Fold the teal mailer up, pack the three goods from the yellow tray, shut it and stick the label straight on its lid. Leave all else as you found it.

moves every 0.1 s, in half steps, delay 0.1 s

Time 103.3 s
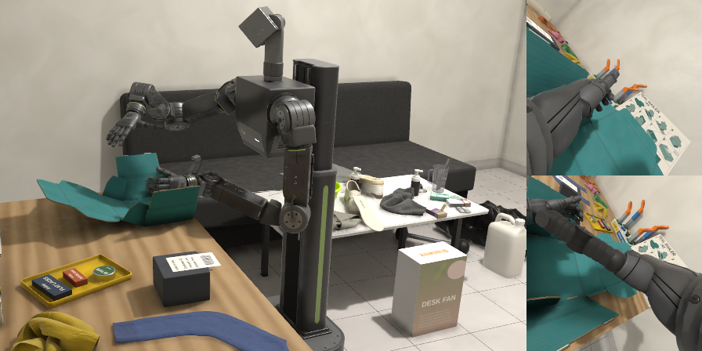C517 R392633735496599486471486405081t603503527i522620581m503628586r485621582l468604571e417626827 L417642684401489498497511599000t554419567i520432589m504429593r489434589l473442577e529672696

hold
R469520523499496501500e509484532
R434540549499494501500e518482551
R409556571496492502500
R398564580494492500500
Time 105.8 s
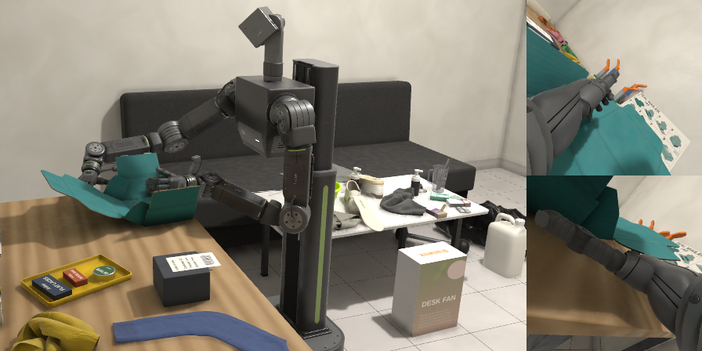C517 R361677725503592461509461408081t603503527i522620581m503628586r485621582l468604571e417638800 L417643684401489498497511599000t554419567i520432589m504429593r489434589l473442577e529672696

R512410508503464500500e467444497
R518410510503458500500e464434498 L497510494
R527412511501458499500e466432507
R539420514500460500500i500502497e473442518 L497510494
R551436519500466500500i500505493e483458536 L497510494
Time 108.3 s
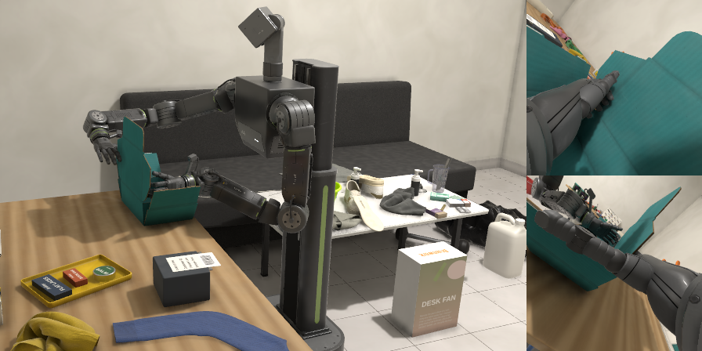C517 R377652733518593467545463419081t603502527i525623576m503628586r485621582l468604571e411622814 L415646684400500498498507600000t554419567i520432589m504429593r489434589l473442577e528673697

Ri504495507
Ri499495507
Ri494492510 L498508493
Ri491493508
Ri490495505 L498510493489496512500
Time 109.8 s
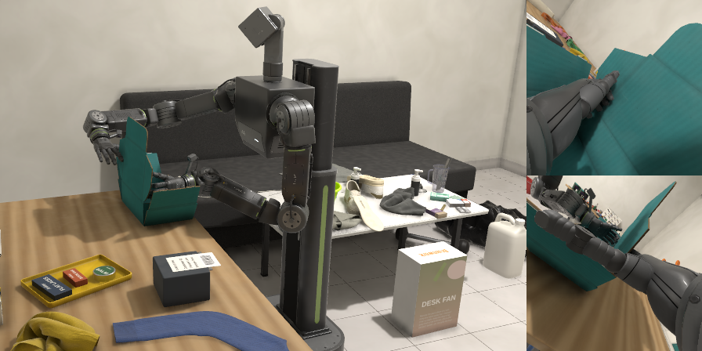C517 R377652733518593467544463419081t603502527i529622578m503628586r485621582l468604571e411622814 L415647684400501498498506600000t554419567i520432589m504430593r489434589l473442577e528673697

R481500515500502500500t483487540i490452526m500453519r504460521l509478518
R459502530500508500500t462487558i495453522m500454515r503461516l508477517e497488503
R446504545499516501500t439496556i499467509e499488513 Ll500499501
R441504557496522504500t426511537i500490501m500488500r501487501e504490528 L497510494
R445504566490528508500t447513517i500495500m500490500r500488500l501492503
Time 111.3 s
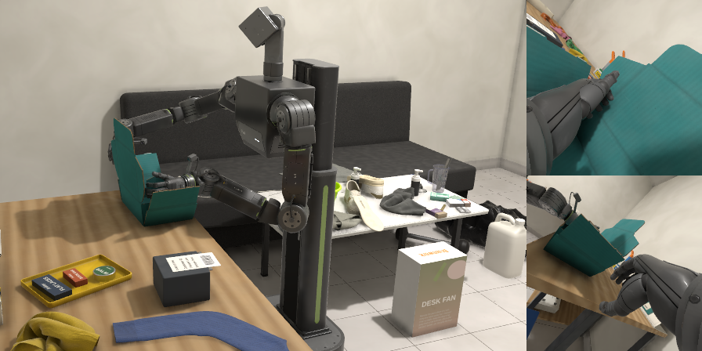C517 R380659765505578438509438422044t513511604i518568605m504568605r489568602l477570592e431624848 L415646684400501498498507600000t554419567i520432589m504429593r489434589l473443577e528673697

R545528498491502495500
hold
hold
Ll498500500
hold
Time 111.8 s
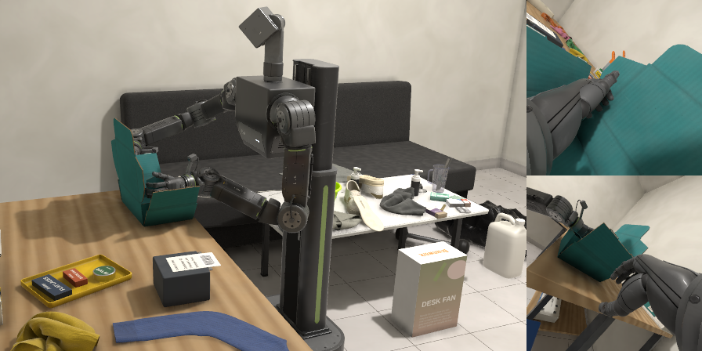C517 R388663764506574433507433426045t513510605i518568605m504568605r489568602l477570592e438629852 L415646684400501498498506600000t554419567i520432589m504429593r489434589l474443576e528673697

R503498494
R517492481e509506502
R538482464e519512506
R551474452e522514506 Ll498500501
R555468445
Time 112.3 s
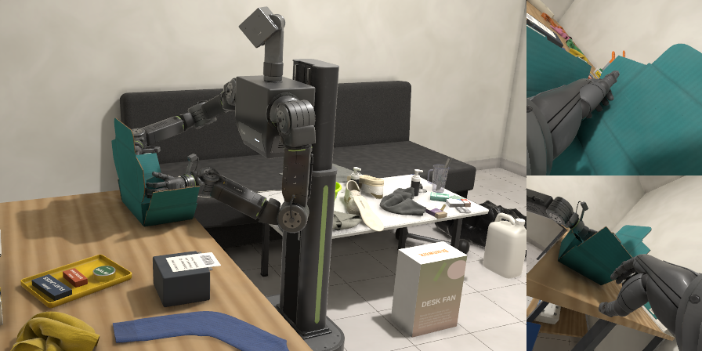C517 R392661761506575434507433426045t513510605i518568605m504568605r489568602l477570592e440630853 L415646684400501498498507600000t554419567i520432589m504429593r489434589l473442576e528673697

R551464441503496500500
R545460435504490501500
R539460430507486501500
R536462427509480502500
R534472423511476502500 Ll498500499
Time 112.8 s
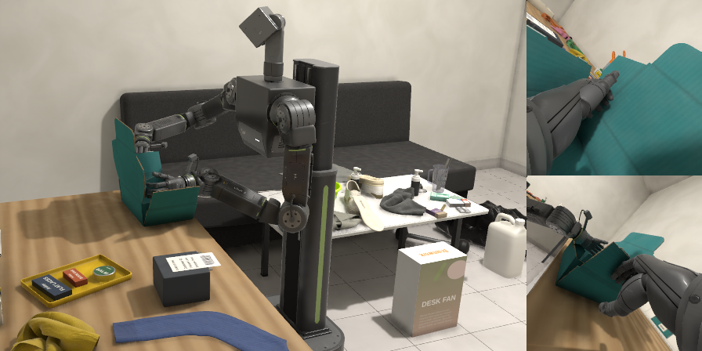C517 R402654748509577437512436424045t513510605i518568605m504568605r489568602l477570592e437630850 L415646684400501498498506600000t554419567i520432589m504429593r489434589l473442577e528672697

R533482422514472502500
R529500423517468505500
R525512428523466507500
R521526438530466511500 L495512493
R518536444538470515500e444494425
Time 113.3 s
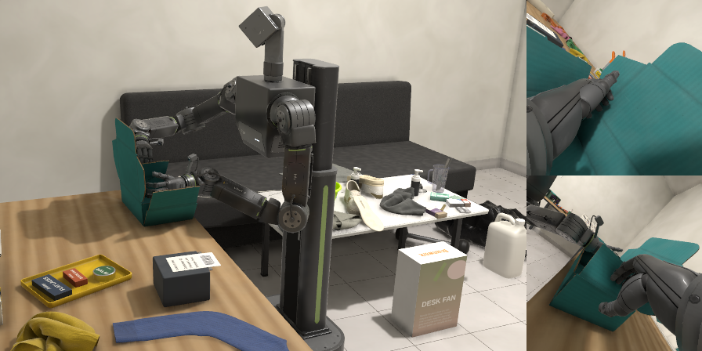C517 R408653735519584450530446421044t513510605i517564605m504568605r489568602l477570592e427633837 L415646684400501498498507600000t554419567i520432589m504429593r489434589l473442576e528672697

R513540455542476519500i501505500 Ll498501500
R510542466545482522500
R506544476546488523500i500501500
R506544481548492524500e462474452
R505548486548496524500i500499500m500499501e465474452
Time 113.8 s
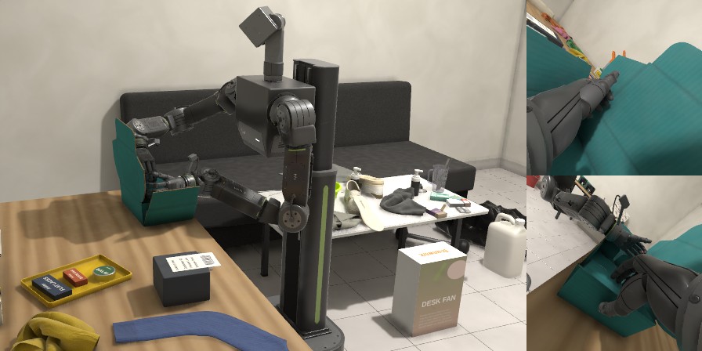C517 R410662729511597479546476415047t513510605i518569605m504569605r489568602l477570592e418630825 L415646684400501498498506600000t554419567i520432589m504429593r489434589l473443576e528672697

R504548487545498525500
R501536490534500520500m500498501 Ll498500501
Ri500499501
Ri500498501
Rt500501500m500498500
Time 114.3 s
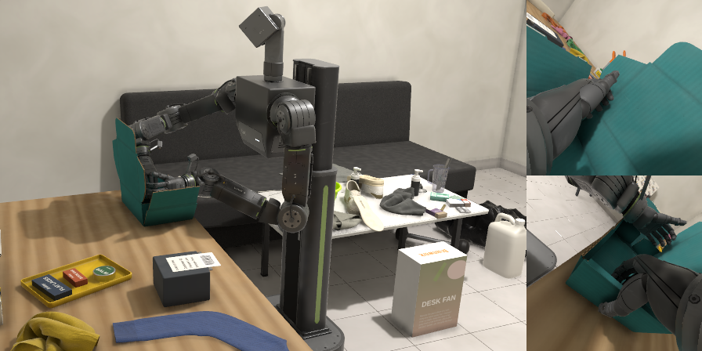C517 R410668729500600499548500412046t513510605i518569606m504568606r489568602l477570592e414627819 L415646684400501498498506600000t554419567i520432589m504429593r489434589l473443577e528672697

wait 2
Ri499499499m499499499 Ll498500499
R499502501t500509499i500496499m500497499r500494500l500494500
R497502506l500493500
R495500509501500499500i500496500m500496500r500495500
R493500510t501509499i500495499m500495499r500498500l500497500
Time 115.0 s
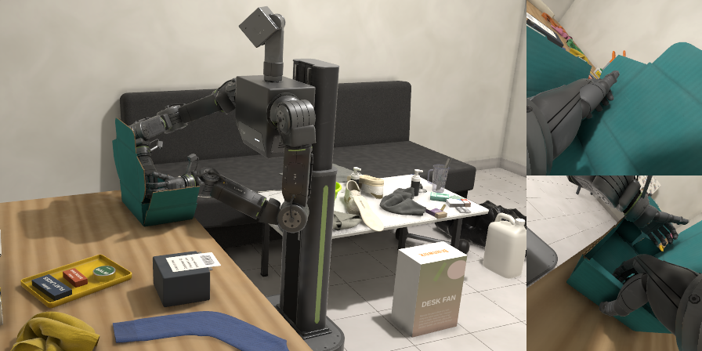C517 R410668729499600500548500412041t512513604i518566605m503566605r489564602l477564592e415627819 L415646684400501498498506600000t554419567i520432589m504429593r489434589l473443576e528672697

R493498510t501509499i500494499m500495499r500498499l500497500
R492498512t501509499i500493499m500494499r500497499l500497500
R494496513t501508499i500492500m500494500r500498500l500497500
R494496513t500509498i500492499m500493499l500497500 Ll497500500
R493496510t500509498i500491499m500493499r500499500l500496500
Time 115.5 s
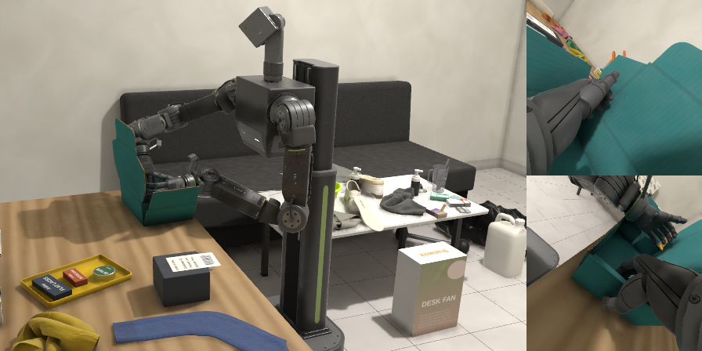C517 R409668732500600500548500412025t513523603i518560605m503560605r489561602l477560592e415627821 L415646684400501498498506600000t554419567i520432589m504429593r489434589l473443576e528672697

Rt500508498i499490498m500493498r500498500l500496500
R496496504t500508498i499489498m501492498
Rt500509498i499487497m501490498r500498500l500498500
Rt501510497i500486496m501489497r500497499 Ll496500500
Rt501511496i500485496 L497510494
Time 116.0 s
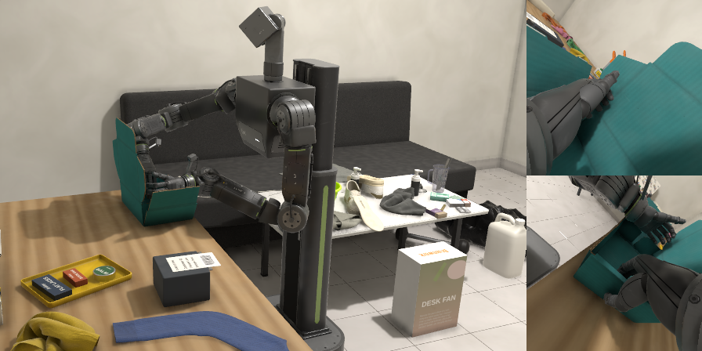C517 R408667733500600500548500412020t513527603i517559605m504560606r489560602l476556592e415626822 L415646684400501498498506600000t554419567i520432589m504429593r489434589l473443576e528672697

R496496502t501512496m500489496r500497499l501499500
Rt501513496i499485496m500489496 Ll496500501
Rt501514495i499484495m500488496l500499500
Rt501517494i499483495m500487496l500497500 L498508493
Rt501517493 Ll496501500
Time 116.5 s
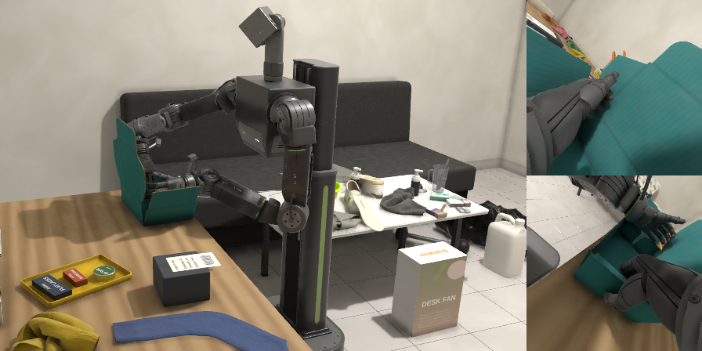C517 R408667733500600500548500412015t513528603i517556605m503556605r489557601l477555592e415626822 L415646684400501498498506600000t554419567i520432589m504429593r489434589l473442577e528672697

R497496500t501518493i500484495r500498500l500497500
Rt502519492i500485495m501490496
Rt502520492i500485495m501490497l500498500 Ll496500499
Rt502521491m500492497r500498500l500498500
Rt502522490i499487495m500492497l500497500
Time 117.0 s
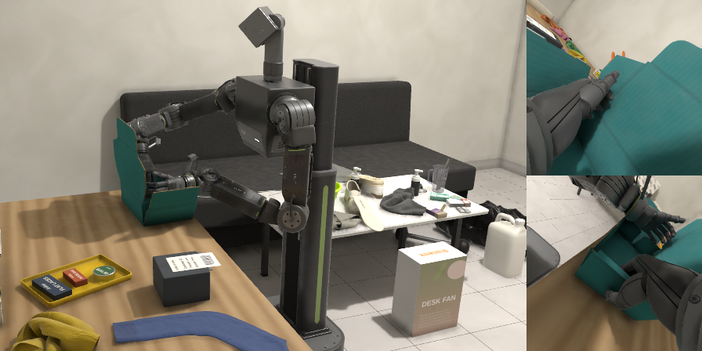C517 R408667733500600500548500412005t513532602i518549604m504550604r489555601l477551592e415626822 L415646684400501498498507600000t554419567i520432589m504429593r489434589l472443577e528672697

Rt502524488i498485494m500491496r500498500l500497500
R503498497503498494500t503525487m501490496r500498500
R503500497510498482500t502520491i499488496m500492497
R504502498516500471500t501515494i501491497m500494498l501498499e484488472
R506504500521500465500t501512496i501493498m500495498e480478468
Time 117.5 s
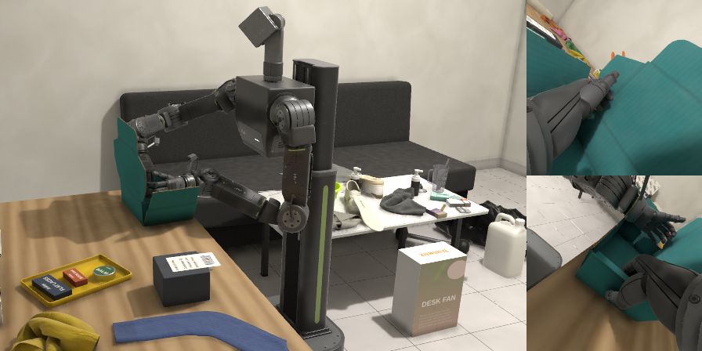C517 R408667733505600503549500413004t512532603i517548605m503549604r489552601l476549592e415626821 L415646684400501498498508600000t554419567i520432589m504429593r489434589l472443577e528672697

R507506501521500465500t501510497i500494498e479474467 L497510492
R507510501520500466500t501509497i500495498m500497499l500501500e481476470
R507516501517500472500t503508497i500496498m500498499r500501501e486482474
R504522501t503508498i500497499e491488483
R504524501t503507498i500498499m500499500e494492492
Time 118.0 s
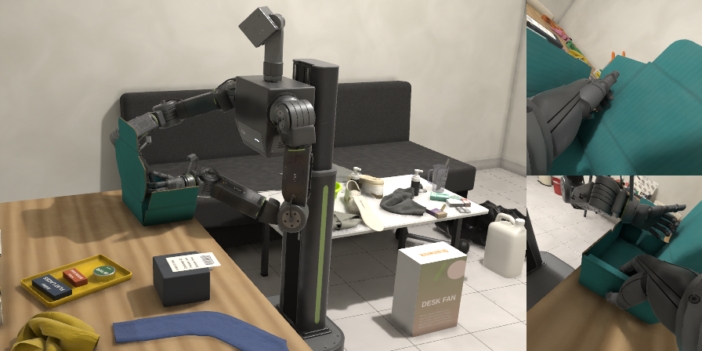C517 R410668734527595515549500413006t511530603i518548604m503548604r489553602l477549591e411621814 L415646684400501498498508600000t554419567i520432589m504429593r489434589l472443577e528672697

R503522500r500499500e497494497 Ll497499500
Rt502506498e497492500
hold
Ri500498500
Ri500499500
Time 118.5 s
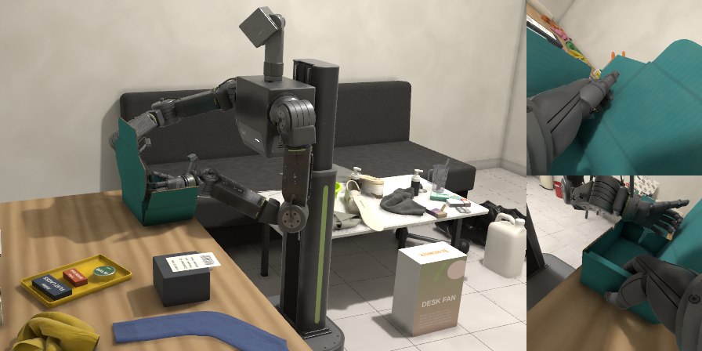C517 R410670734527595515549500413006t513530604i518548605m503548605r489552602l477549591e410620814 L415646684400501498498508600000t554419567i520432589m504429593r489434589l472443577e527673697

R501512501t500506499 L498508493
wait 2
Rt500507498i500498500 L501482493
L507454493e493498472
L529424494l497499501e498494452
L551410500l501500500e509492446
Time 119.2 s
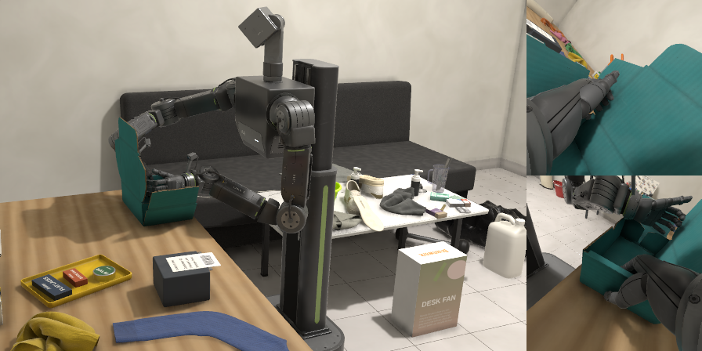C517 R410670734527595515549500413006t513530604i518548605m503548605r489552602l477549591e410620814 L416641683400498496496510599000t554419567i520432589m504429593r489434589l469442577e527673694

L550430505l503500500e514494461
L533458503l504500499
hold
Rt499507498 L506494500
hold
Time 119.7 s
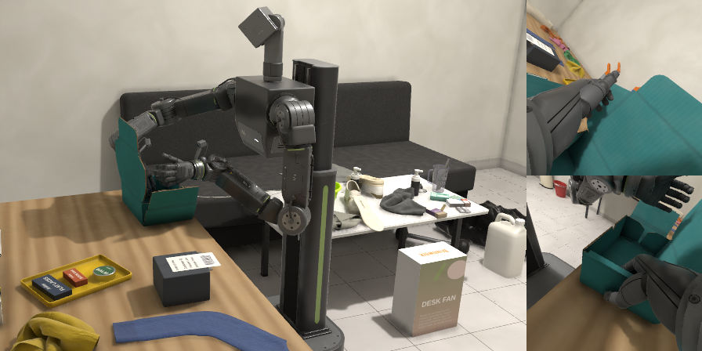C517 R410670734526595515549500413006t513530604i518548605m503548605r489552602l477549591e410619814 L422632684400495496496511599000t554419567i520432589m504429593r489434589l473442576e528672689

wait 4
L503500500
hold
hold
hold
Rt498507498
Lt506508505i499498505m500499501
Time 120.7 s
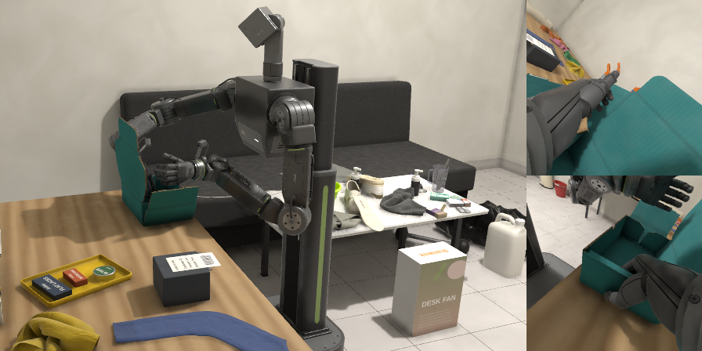C517 R410670734526595515549500413006t513530604i518548605m503548605r489552602l477549591e410619814 L423632684400495496496511599000t554419567i520432589m504429593r489434589l474442576e529672690

Lt510531520i499492513m500495505r500497503l500499502
Lt496557533i498484515m500489509r500489510l501492509
Lt464574532i499483509m500485510r501482512l502478511
Lt452561517m500490506r501484508l502474506
Lt465537503m500494503r501488503l502480499
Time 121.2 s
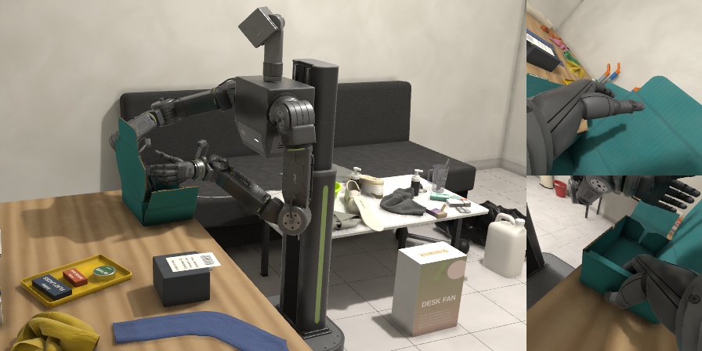C517 R410670734526595515549500413006t513530604i518548605m503548605r489552602l477549591e410619814 L423632684400495496496511599059t542485605i518412605m504415604r489419601l475425588e529672690

Lt485517497m500497501l501493498
Lt492506498
L500498497499502499500t495496500i500502501m500503500r500504500l501501501
R501508501 L496494480491510489500t496489501i500508501m500509500r500510500l501505503
R501506501 L492488461483518480500t499485501i500512501m500512500r500512500l501508504
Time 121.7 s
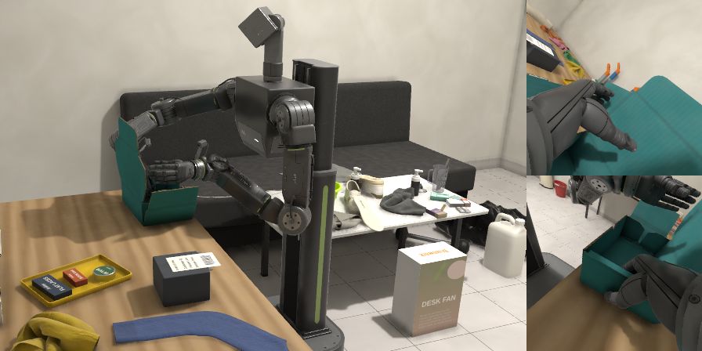C517 R410670734526595515549500413006t513530604i518548605m503548605r489552602l477549591e410619814 L423632684400495497497512599081t513506604i518413605m504413605r490413602l476413586e529672689

Ri499497499 L490484445477526471500t499487500i500512500m500512500r500512500l501508504
L489480441476530467500t500490500i500510500m500512500r500512500l500509503
L490478440474532466500t500495500i500504500m500505500r500505500l500509502e503436354
L487480440474532466500t500497500i500504500m500505500r500504500l500507501e504420350
L487480440474532466500t500496500i500501500m500501500e504404353
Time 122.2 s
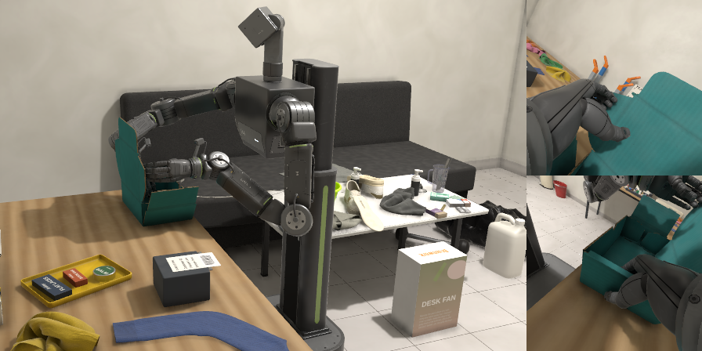C517 R410670734527595515549500413006t512530604i517549605m503549605r489552602l477549591e410619814 L420630674402516514518525595049t513490605i518428606m504429605r490429602l477428592e529666670

Rt499508498i500496499m500498500 L486480438474532466500t501485498i500505499m500503499
L486480438474530466500t502474494i499511499m500506499
L487478440474530466500t500504500i500501500m499501500
L491480441474530466500
L500484443472532469500m500497501
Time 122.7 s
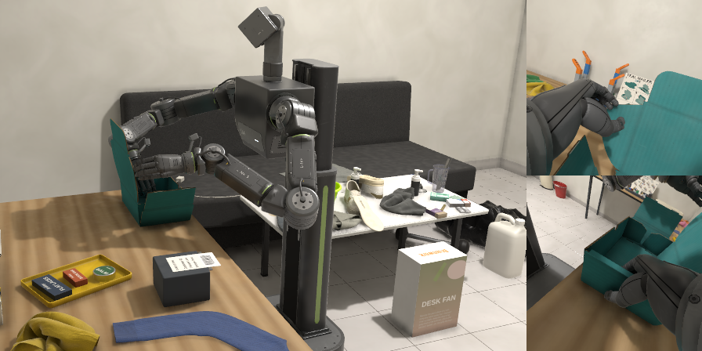C517 R410670734527595515549500413006t513531604i518549606m503549606r489552602l477549591e410619814 L417627663413541529544534583031t513478603i517435605m503435605r490432602l477430592e530646643

L522490449469534475500m500497501
L542496457468534482500t500503500
L558500463467536486500
L566504468465538488500
L569506471464538489500
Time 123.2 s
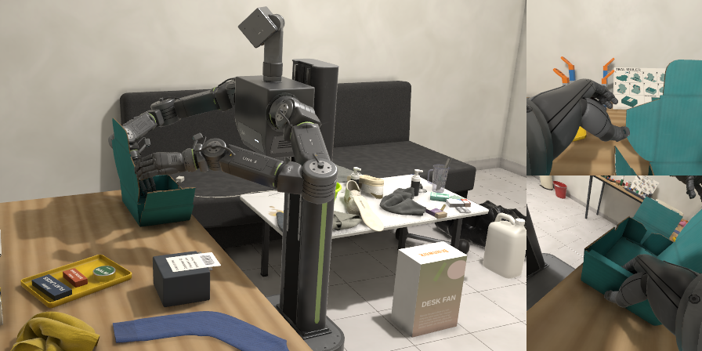C517 R410670734527595515549500413006t513531604i518549606m503549606r489552602l477549591e410619814 L425627653430562536568542560045t513489604i518432605m503432606r490431602l477430592e543616629

L571508472464538489500
L571510472466538490500
L573508469466538490500
L573506469464538492500
L569504474464538495500e494320527
